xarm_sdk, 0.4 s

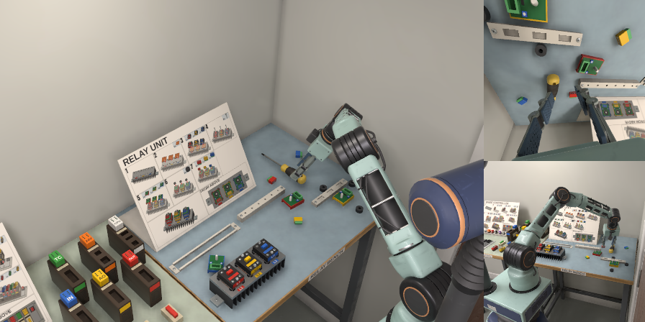R 674 -218 78, 40 19 -90, -45 89 -1, 52. Base. Camera -337 883 1382, 58 -49 -65, -62 -78 4
arm.set_servo_cartesian([674.1, -218.0, 77.9, -179.3, 26.2, -153.0])
arm.set_gripper_position(320)
base.move(0.0, 0.0, 0.0)

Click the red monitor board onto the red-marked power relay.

arm.set_servo_cartesian([650.1, -187.4, 80.2, -179.9, 13.2, -122.7])
